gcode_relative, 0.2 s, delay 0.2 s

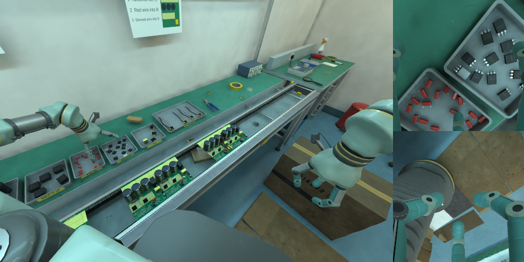R 412 -166 279, 1 0 -100, -14 -99 0, 45, tips 0 -31 146, 26 15 146, -27 15 147. L 390 685 123, 27 7 -96, 67 -73 13, 142, tips 0 82 147, 71 -41 147, -72 -41 147. Base. Head 22 42. Camera 98 73 681, 69 26 -68, 38 -93 3

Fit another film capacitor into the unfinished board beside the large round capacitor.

T1 G91 G1 X0.0 Y0.0 Z0.0 A0.0 B0.0 C0.0 S44.9
T2 G91 G1 X-0.1 Y0.9 Z-1.2
